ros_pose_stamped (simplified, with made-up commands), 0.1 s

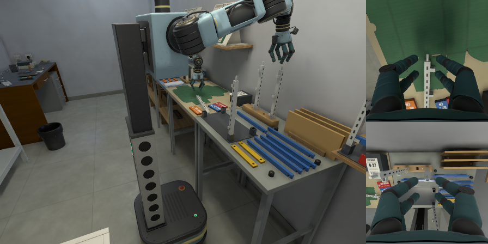R 621 -98 1157, 18 0 -98, 0 -100 0, 32, tips 18 -24 131, 19 24 131, -19 24 131, -19 -24 131. L 433 492 863, 3 14 -99, 98 -19 0, 34, tips 18 25 131, 19 -25 131, -19 -25 131, -19 25 131. Base. Camera -193 -855 1350, 31 83 -47, 93 -36 -3
right_pose: {position: {x: 0.6210, y: -0.0978, z: 1.1575}, orientation: {x: 0.996, y: -0.001, z: 0.089, w: 0.002}}
right_gripper: {position: 0.0317}
right_thumb: {thumb_x: 0.0184, thumb_y: -0.0239, thumb_z: 0.1310}
right_index: {index_x: 0.0186, index_y: 0.0239, index_z: 0.1309}
right_middle: {middle_x: -0.0186, middle_y: 0.0240, middle_z: 0.1308}
right_ring: {ring_x: -0.0186, ring_y: -0.0239, ring_z: 0.1308}
left_pose: {position: {x: 0.4333, y: 0.4920, z: 0.8630}, orientation: {x: -0.769, y: -0.635, z: -0.053, w: 0.044}}
left_gripper: {position: 0.0336}
left_thumb: {thumb_x: 0.0184, thumb_y: 0.0250, thumb_z: 0.1310}
left_index: {index_x: 0.0186, index_y: -0.0249, index_z: 0.1311}
left_middle: {middle_x: -0.0186, middle_y: -0.0249, middle_z: 0.1310}
left_ring: {ring_x: -0.0186, ring_y: 0.0251, ring_z: 0.1311}
base: {forward: 0.0000, left: 0.0000, turn_left: 0.000}

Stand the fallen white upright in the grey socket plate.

right_pose: {position: {x: 0.6207, y: -0.0978, z: 1.1575}, orientation: {x: 0.996, y: -0.001, z: 0.089, w: 0.002}}
right_gripper: {position: 0.0319}
right_middle: {middle_x: -0.0186, middle_y: 0.0241, middle_z: 0.1308}
right_ring: {ring_x: -0.0186, ring_y: -0.0240, ring_z: 0.1307}
left_pose: {position: {x: 0.4337, y: 0.4912, z: 0.8539}, orientation: {x: -0.772, y: -0.632, z: -0.057, w: 0.046}}
left_middle: {middle_x: -0.0186, middle_y: -0.0250, middle_z: 0.1309}
left_ring: {ring_x: -0.0186, ring_y: 0.0252, ring_z: 0.1311}
